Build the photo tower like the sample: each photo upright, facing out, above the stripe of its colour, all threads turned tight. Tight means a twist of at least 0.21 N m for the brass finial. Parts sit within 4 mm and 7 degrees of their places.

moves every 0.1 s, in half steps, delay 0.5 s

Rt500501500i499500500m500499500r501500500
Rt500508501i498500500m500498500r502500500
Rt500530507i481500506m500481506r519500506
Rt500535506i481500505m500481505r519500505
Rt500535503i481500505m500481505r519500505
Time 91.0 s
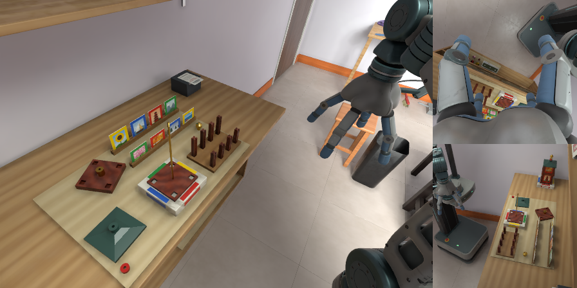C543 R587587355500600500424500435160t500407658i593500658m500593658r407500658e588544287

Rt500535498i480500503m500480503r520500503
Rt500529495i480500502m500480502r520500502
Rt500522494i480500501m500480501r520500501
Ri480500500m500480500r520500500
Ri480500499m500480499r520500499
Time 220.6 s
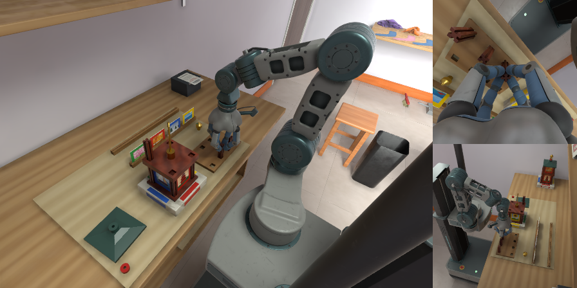C543 R518642400500600500444500417013t500487659i517500658m500518658r484500658e570541366

R498472494
R495474487t500518489
R489470472
R480460456
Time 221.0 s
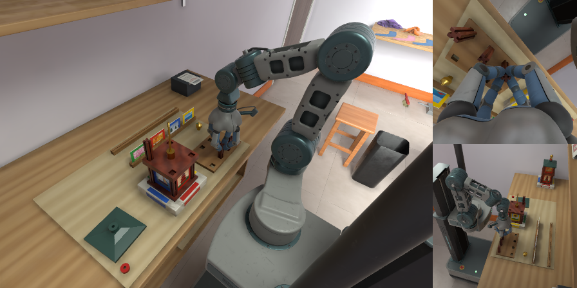C543 R518641400500600500444500417009t500488657i515500657m500517657r486500657e571541366

R475446441
R470434430
R468428424
R467426423
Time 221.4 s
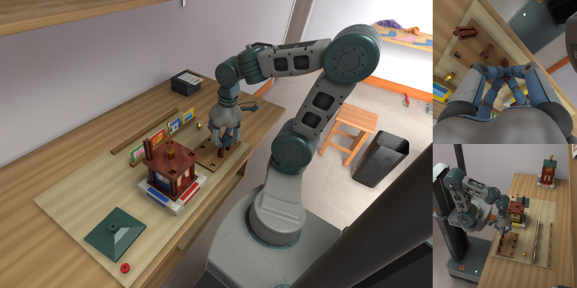C543 R517635398500600500444500417009t500488657i515500657m500517657r486500657e574541364

R465426423
R464426426
R461428427e458490523
R457432429
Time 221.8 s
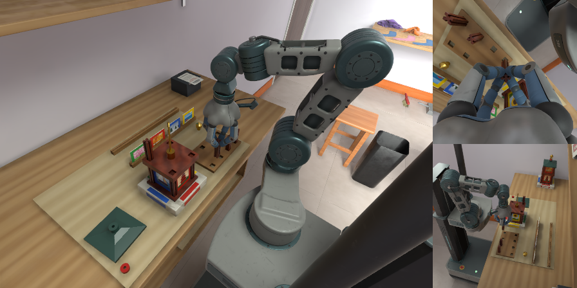C543 R511621383500600501444501417009t500488657i515500657m500517657r486500657e580544366

R450440434
R442452439
R438472451
R438492462
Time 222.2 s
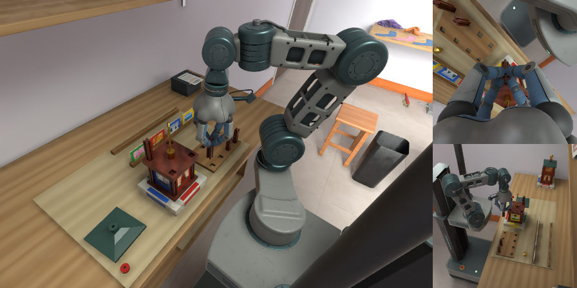C543 R504608370500600501444500417009t500488657i515500657m500517657r486500657e575544373

R443514475
R451526485
R467526492
R480522497
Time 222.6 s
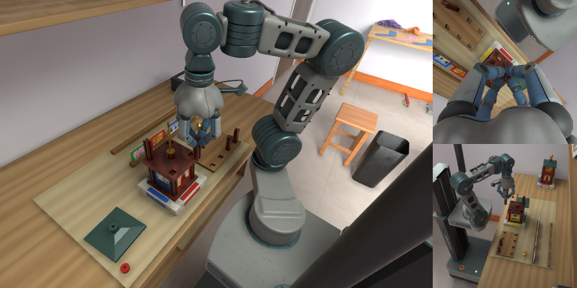C543 R493596356500600500444500417009t500488657i515500657m500517657r486500657e560542374

R491518499
R498516501
R500510500
R500504500
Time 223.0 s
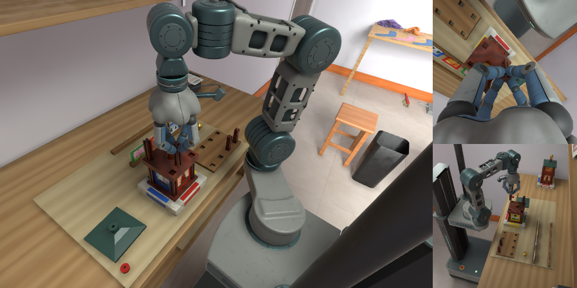C543 R482599351501600500444501417009t500488657i515500657m500517657r486500657e550541372

hold
hold
Rt500517490
hold
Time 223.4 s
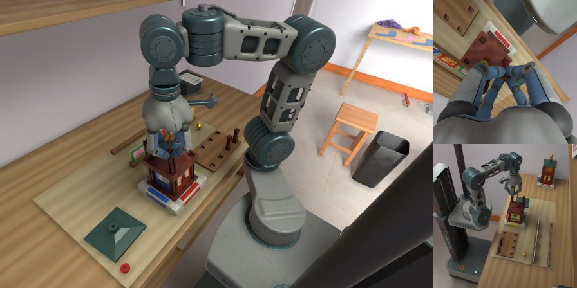C543 R480603351500600500444500417009t500488657i515500657m500517657r486500657e549541371

hold
R500502500
R500504500
R500508500
R500510500
R500510500
R500510500
R500510500
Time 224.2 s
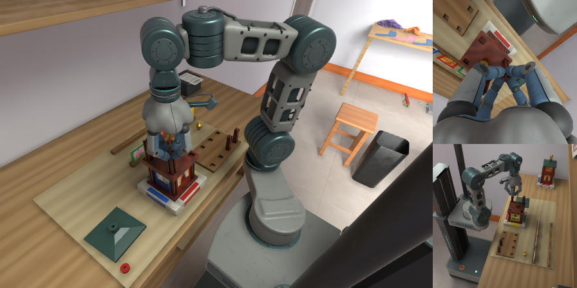C543 R480604351500600500444500417009t500488657i515500657m500517657r486500657e549541371

R500508500
R500506500
hold
hold
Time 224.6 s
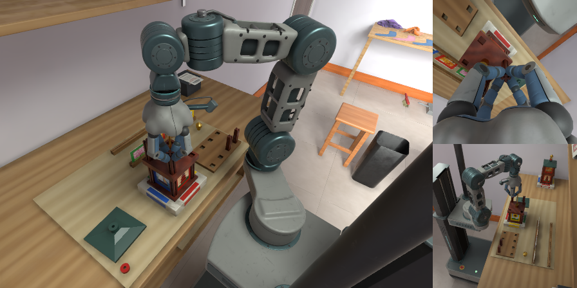C543 R480606351500600500444500417009t500488657i515500657m500517657r486500657e549541371

hold
Rt500509496i485500492m500485492r515500492
Rt500500499i500500499m500499500r501500500
Rt500498500i502500500m500502500r498500500
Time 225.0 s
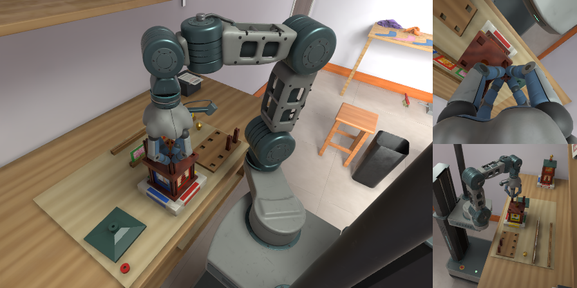C543 R480607351500600500444500417009t500488657i515500657m500517657r486500657e549541371

Rt500496500i504500500m500504500r496500500
Rt500490500i509500500m500509500r491500500
Rt500488500i509500500m500510500r490500500
Rt500492500i505500500m500505500r494500500
Rm500499500
R500492500m500498500
R500476500m500498500
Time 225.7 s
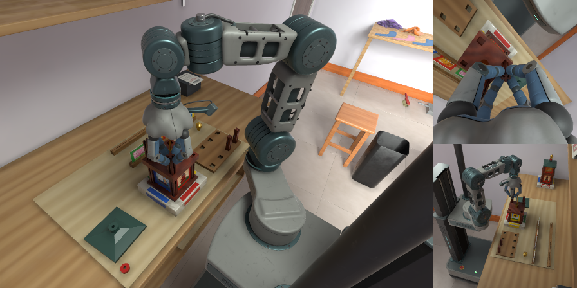C543 R480607351500600500444500417016t500485657i518500657m500520657r483500657e549541371

R502468499
R504472500
R515472500
R531468503
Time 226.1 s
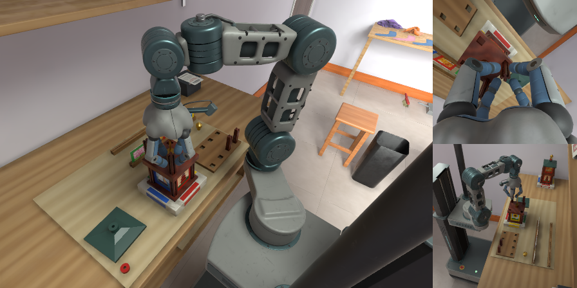C543 R480607351500600500444500417032t500475657i525500657m500526657r475500657e549541371

R547468509
R560472521
R564486537
R562506553
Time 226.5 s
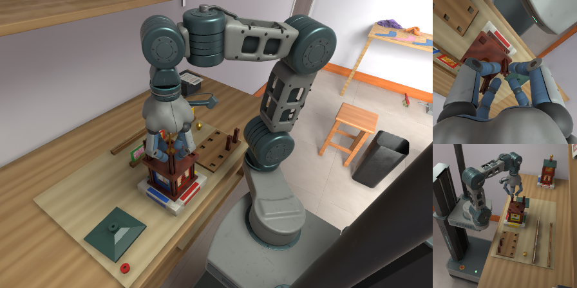C543 R481601351500600500444500417031t500475657i524500657m500525657r475500657e551541372

R556526566
R554540576e571498474
R549550582e561494465
R548554584e546498465
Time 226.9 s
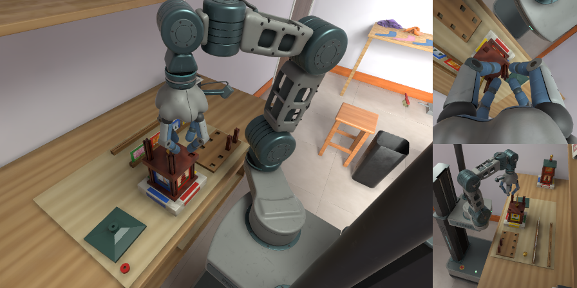C543 R493595355500600500444500417031t500475657i524500657m500524657r475500657e562542374

R542560584
R538564584
R539564581
R539564581
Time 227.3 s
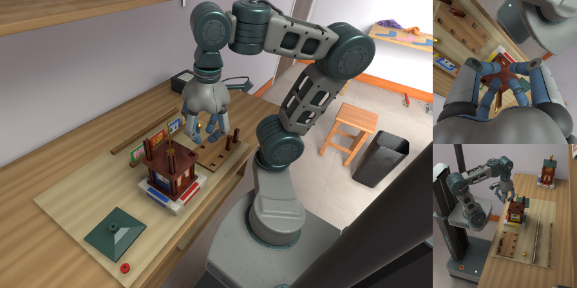C543 R503601368500600500444500417031t500475657i524500657m500524657r475500657e577542369

R536564580
R535562577
R531554567
R527546556
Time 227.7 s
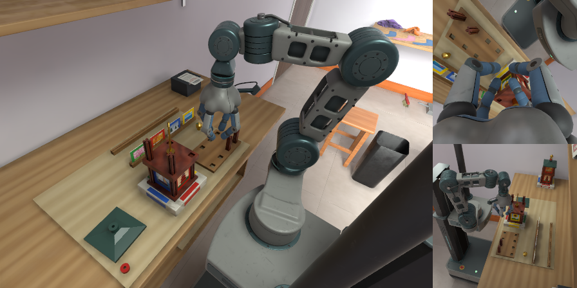C543 R513614386500600499444500417031t500475657i524500657m500524657r475500657e580542363

R520538544
R515530533
R508526520
R504528509
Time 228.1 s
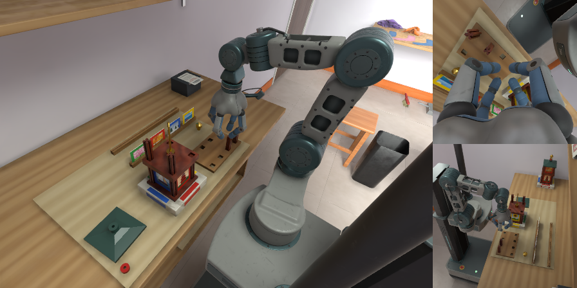C543 R521629404500600499444499417031t500475657i524500657m500524657r475500657e576541363

R501530502
R500528500
R500520500
hold
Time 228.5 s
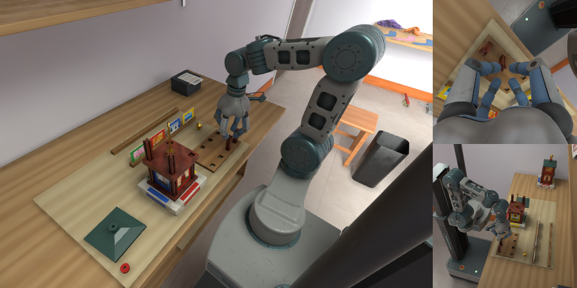C543 R525635411500600500444500417031t500475657i524500657m500524657r475500657e573541366

hold
hold
Rt500504500i496500500m500496500r505500500
hold
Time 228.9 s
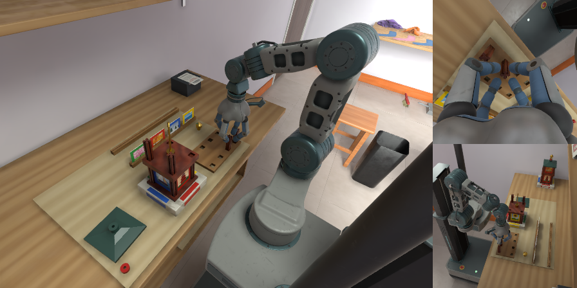C543 R525641411500600500444500417031t500475657i524500657m500524657r475500657e571541368

Rt500504500m500496500r505500500
Rt500504500i496500500m500495500r505500500
Rt500504500i496500500r505500500
Rt500504500i496500500m500495500r505500500
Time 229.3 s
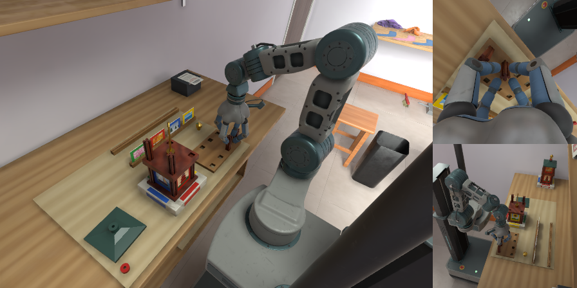C543 R525642411500600500444500417029t500476657i524500657m500524657r476500657e571541368

Rt500504500i496500500m500495500r505500500
Rt500504500i496500500m500495500r505500500
Rt500501500i499500500m500499500r501500499
Rt500506496i489500494m500489494r512500493
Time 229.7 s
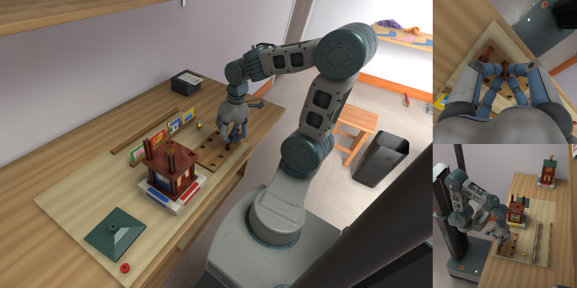C543 R525642411500600500444500417017t500482657i518500657m500518657r483500658e571541368

R500502500t500513492i478500487m500478486r523500486
Rt500518489i471500481m500471480r530500480
R500492500i473500482m500472481r528500481
R500478500m500473482r528500481
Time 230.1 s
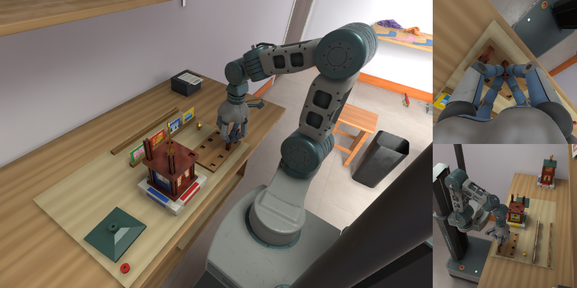C543 R525641411500600500444500417013t500484658i517500658m500516658r485500658e571541368

R497472497i474500483
R491474495
R478474487
R463466478
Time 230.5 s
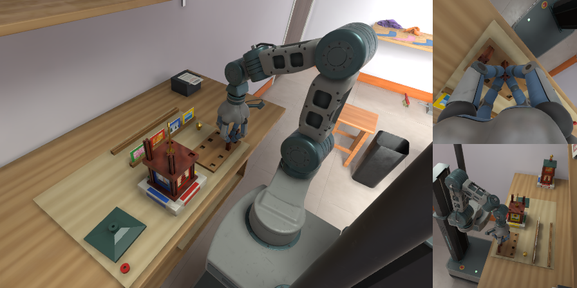C543 R525641411500600500444500417010t500486656i515500656m500514657r487500657e571541367

R448450467
R437436460
R432426458
R433420460
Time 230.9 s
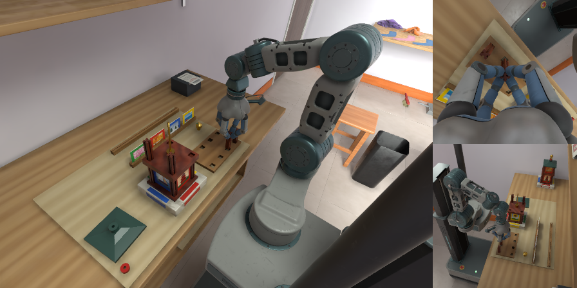C543 R523635410500600500444500417010t500486656i515500656m500514657r487500657e572541366

R433420460
R433428460
R427440458
R419454453
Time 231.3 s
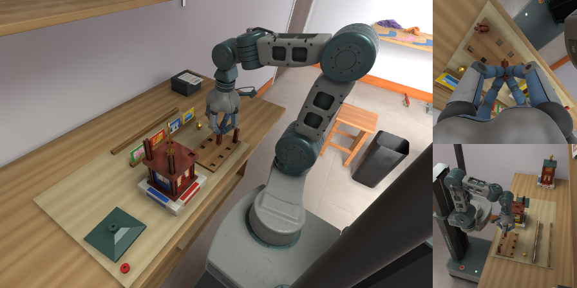C543 R509621401500600501444501417010t500486656i515500656m500514657r487500657e571541366

R418468451
R423478453
R434484459
R448490467
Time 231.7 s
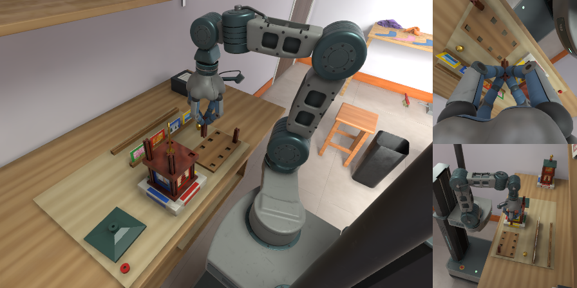C543 R497607394500600501444501417010t500486656i515500656m500514657r487500657e564541369

R463496476
R477500485
R487504494
R495510498
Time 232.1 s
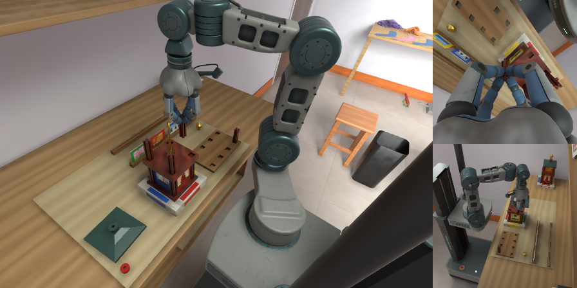C543 R481602384500600500444501417009t500486656i515500656m500514657r487500657e551541371

R500510500
R502506499
R500502500
R500502500
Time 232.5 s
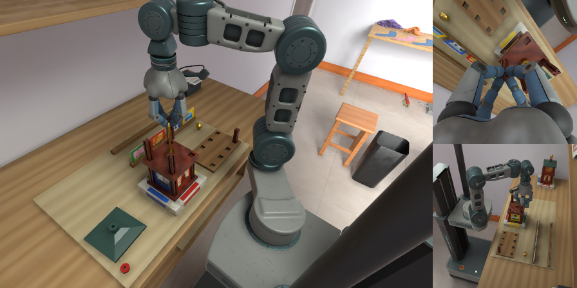C543 R475602380500600500444500417009t500486656i515500656m500514657r487500657e546541371

hold
hold
hold
R498502501
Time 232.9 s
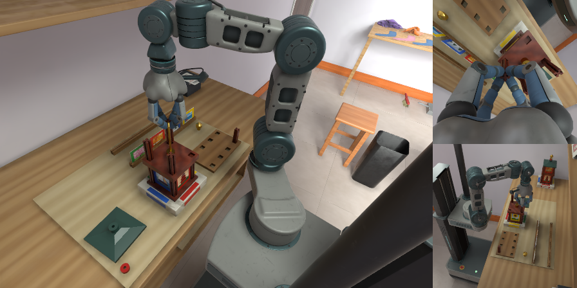C543 R475603380500600500444500417009t500486656i515500656m500514657r487500657e546541371

R497504499
R497504499
Rt500516491m499472481
R500502500
R500506500
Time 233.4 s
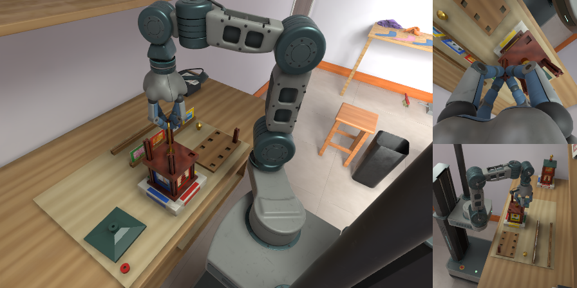C543 R475603380500600500444500417009t500486656i515500656m500514657r487500657e546541371

R500510500
R500510500
R500510500
R500510500
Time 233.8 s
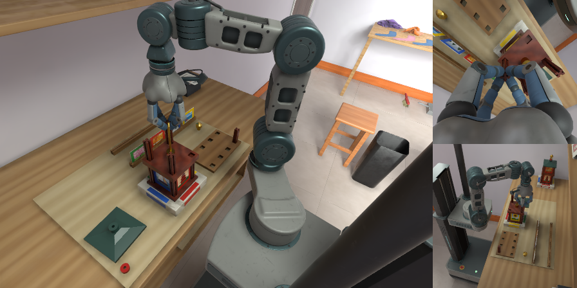C543 R474604380500600500444500417009t500486656i515500656m500514657r487500657e546541371

hold
R500502500
hold
hold
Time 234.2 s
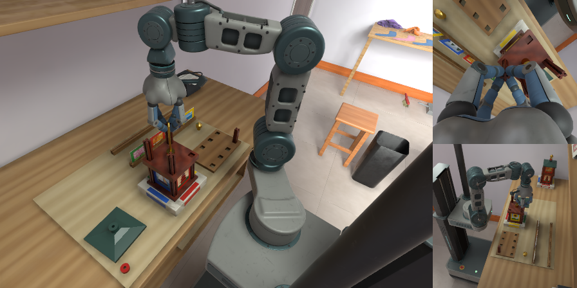C543 R474606380500600500444500417009t500486656i515500656m500514657r487500657e546541371

Rt500508496i486500493m500485492r515500492
Rt500501500i499500500m500501500r499500500
Rt500498500i502500500m500502500r498500500
Rt500496500i504500500m500504500r496500500
Rt500492500i507500500m500508500r491500500
Rt500491501i509500500m500509500r490500500
Rt500495501i505500500m500506500r493500500
Rr497500500
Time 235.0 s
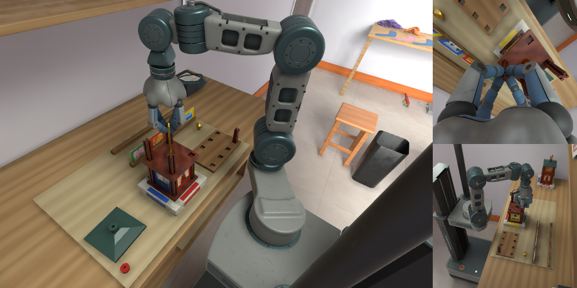C543 R474607380500600500444500417013t500484657i516500657m500516657r485500658e546541371

R500490500
R500474500
R506462504
R513460510
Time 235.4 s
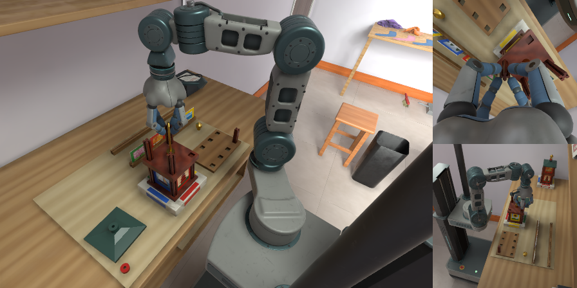C543 R474607380500600500444500417030t500476657i524500657m500524657r476500657e546541371

R530468521
R549478537
R567496551
R577516558
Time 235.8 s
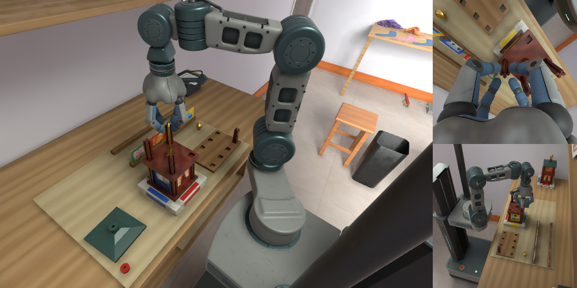C543 R475603380500600500444500417030t500476657i524500657m500524657r475500657e546541371

R580536561
R582550560
R582558560
R579562559e542496492
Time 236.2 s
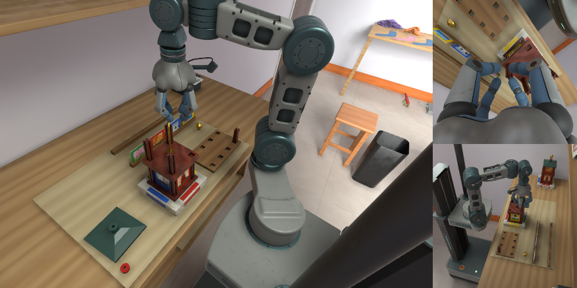C543 R484598387500600500444500417030t500476657i524500657m500525657r475500657e554541371

R577564558
R578564555
R575566554
R573564553
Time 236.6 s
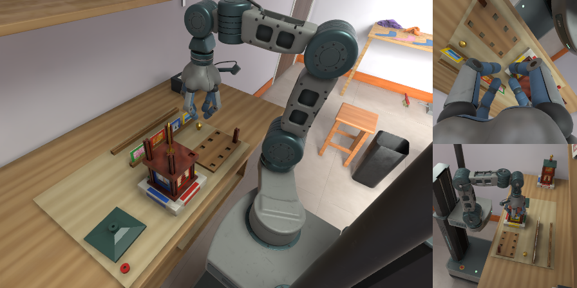C543 R501608400500600500444500417030t500476657i524500657m500525657r475500657e566541368

R568558546
R556550538
R542542531
R533532524
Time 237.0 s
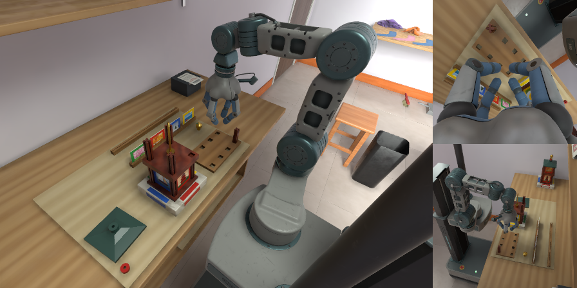C543 R517622412500600500444500417030t500476657i524500657m500525657r475500657e571541367

R521528515
R509528507
R503530503
R501528502
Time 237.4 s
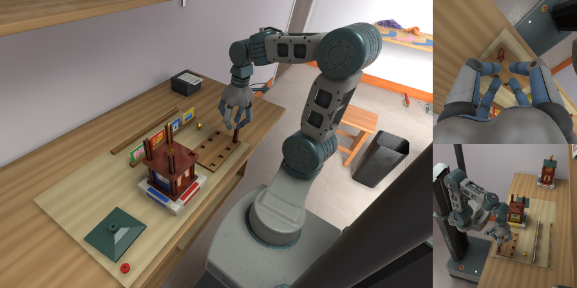C543 R531634421500600500444500417030t500476657i524500657m500525657r475500657e572541368

R500520500
R499510498
hold
hold
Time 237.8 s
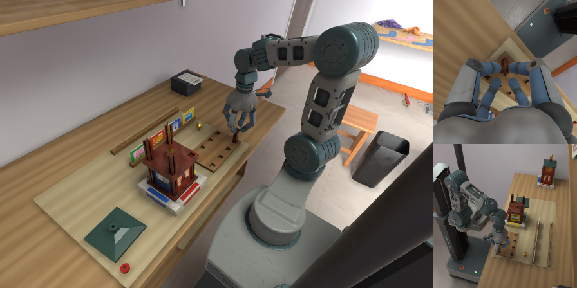C543 R533640423500600500444500417030t500476657i524500657m500525657r475500657e571541371

hold
Rt500505500i496500500m500496500r505500500
hold
Rm500496500r505500500
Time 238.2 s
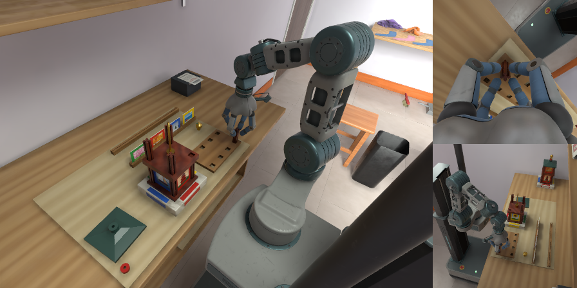C543 R533642422500600500444500417030t500476657i524500657m500525657r475500657e570541372

Rt500505500i496500500m500496500r505500500
Rt500505500i496500500m500496500r505500500
Rt500505500m500496500r505500500
Rt500505500i496500500m500496500r505500500
Rt500501500i496500500m500501500r505500500
Rt500503498i496500498m500495497r505500497
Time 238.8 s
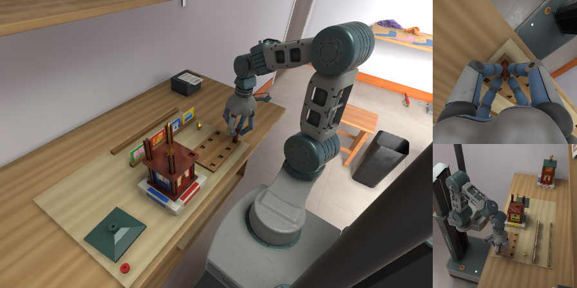C543 R533642422500600500444500417021t500481657i521500657m500521657r480500657e570541371

Rt500510494i485500492m500484491r516500491
Rt500517489i475500484m500473484r525500483
Rt500519489i473500482m500472483r528500481
R500492500
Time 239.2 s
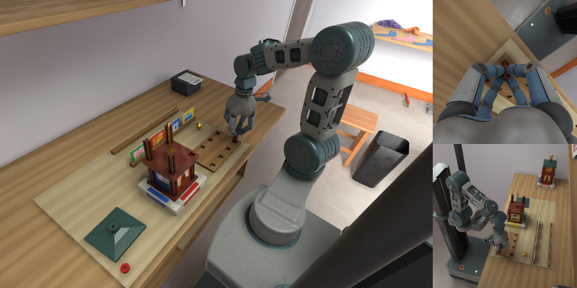C543 R533642422500600500444500417013t500486658i517500657m500518658r485500658e570541371

R500480500t500517490i474500483
R497472499
R493476494
R484476482
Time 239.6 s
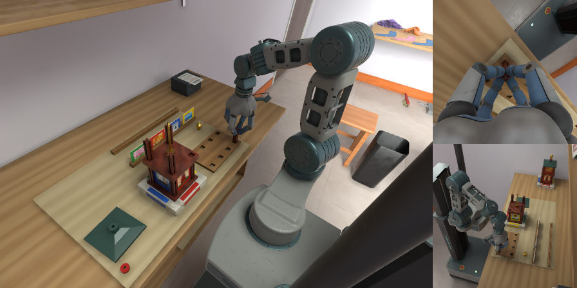C543 R533642422500600500444500417010t500487656i515500656m500516656r487500657e570541371

R474470467
R462458453
R451446442
R445436438
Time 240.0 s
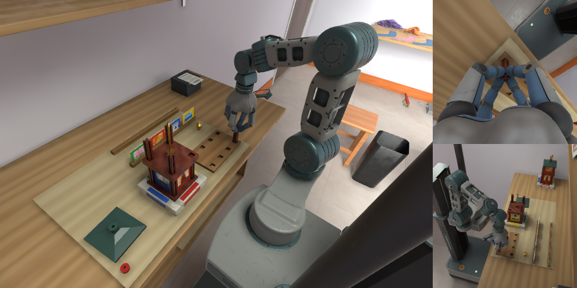C543 R532637421500600500444500417010t500487656i515500656m500516656r487500657e571541369

R445430438
R449428441
R452426444
R452434439
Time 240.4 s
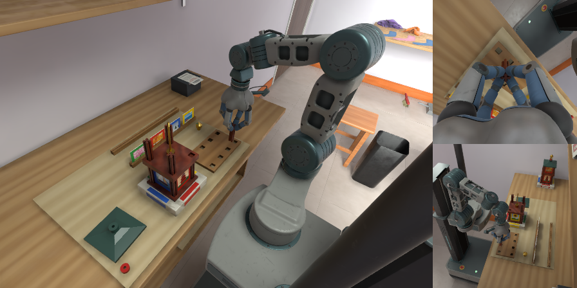C543 R525628413500600501444501417010t500487656i515500656m500516656r487500657e574541365

R451448431
R448460424
R444470419
R445478421
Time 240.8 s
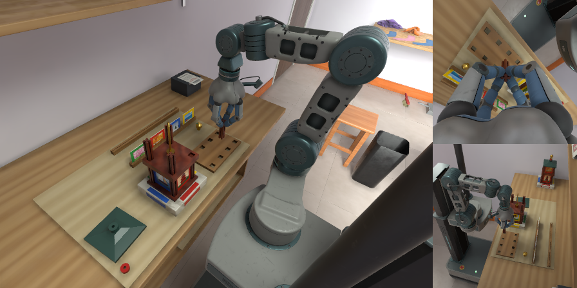C543 R514613400500600501444501417010t500487656i515500656m500516656r487500657e576541363

R450484427
R459488439
R468492452
R476494466
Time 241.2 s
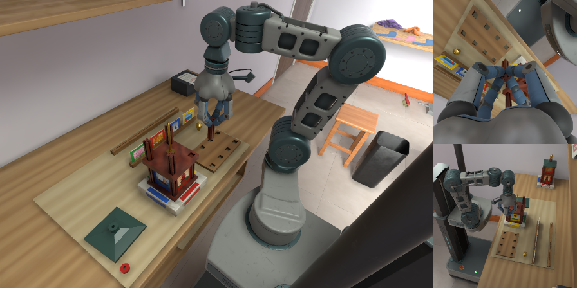C543 R502604383500600501444501417010t500487656i515500656m500516656r487500657e573542367

R485498478
R492504490
R497510497
R500510500498500501500
